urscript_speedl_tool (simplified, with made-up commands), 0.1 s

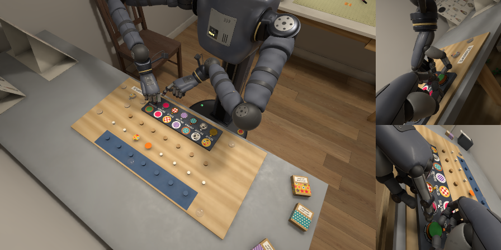R -146 734 618, 0 100 0, 36 0 -93, 10, tips 17 29 106, 18 63 108, 6 43 70, -10 40 63, -21 39 57. L -52 729 637, -32 94 -12, 88 34 32, 0, tips 33 -78 94, 29 -110 122, 5 -40 64, -10 -37 59, -22 -38 54. Base. Camera 1582, 0 84 54, 100 -1 0

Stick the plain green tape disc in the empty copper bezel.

right: speedl(in_tool([-0.008, 0.028, 0.001, 0.00, 0.00, 0.00]), a=5)
right: rq_move(217)
right: set_thumb([0.000, -0.020, -0.001])
right: set_index([0.000, 0.020, 0.001])
right: set_middle([0.000, 0.000, 0.000])
right: set_ring([0.000, 0.000, 0.000])
right: set_little([0.000, 0.000, 0.000])
left: speedl(in_tool([-0.008, -0.069, 0.054, 0.03, 0.07, -0.03]), a=5)
left: rq_move(255)
left: set_thumb([0.000, 0.000, 0.000])
left: set_index([0.000, 0.000, 0.000])
left: set_middle([0.000, 0.000, 0.000])
left: set_ring([0.000, 0.000, 0.000])
left: set_little([0.000, 0.000, 0.000])
set_base([0.000, 0.000, 0.00])
